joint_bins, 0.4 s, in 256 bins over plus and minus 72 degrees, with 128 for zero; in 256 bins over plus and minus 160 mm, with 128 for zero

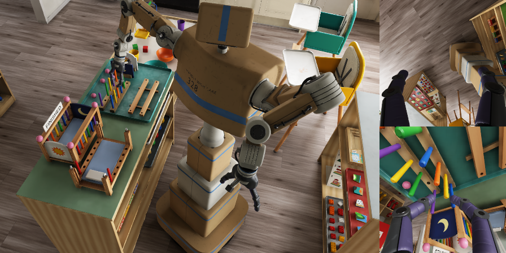R joints 35 102 -120 89 14 13 -3, 105 -651 158, 34 1 -94, 0 100 1, 26, tips 0 -22 146, 0 21 147. L joints -18 147 15 119 -47 37 -118, 324 372 455, 0 0 -100, 0 -100 0, 126, tips 0 75 146, 0 -74 147. Torso joints 697. Base. Camera 861 604 1439, -49 -43 -76, -69 72 4

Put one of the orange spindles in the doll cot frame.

128 126 123 121 134 132 131 52 128 128 128 128 128 128 128 128 128 128 128 128 128 255 128 128 128 128 128 128 128 128 128 128
